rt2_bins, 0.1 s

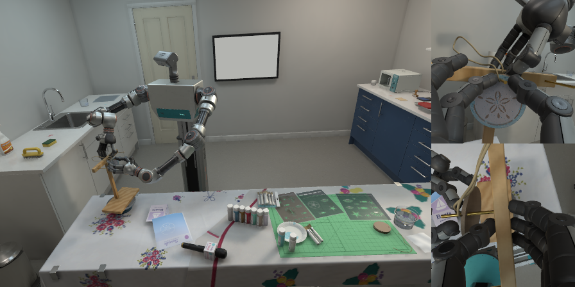R 613 -215 362, 44 4 -90, 9 -100 0, 12, tips 0 -15 144, 23 14 146, 0 15 146, -23 15 146. L 627 -149 362, -6 -95 32, -99 9 7, 12, tips 0 15 144, 23 -50 147, 0 -14 147, -23 -50 146. Base. Camera 1684 858 1081, -85 -30 -44, -31 95 -5

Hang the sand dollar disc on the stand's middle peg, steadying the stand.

0 128 128 128 128 128 128 255 128 128 128 128 128 128 128 128 128 128 128 128 128 128 128 128 128 128 230 128 128 128 128 128 128 128 128 128 128 128 128 128 128 128
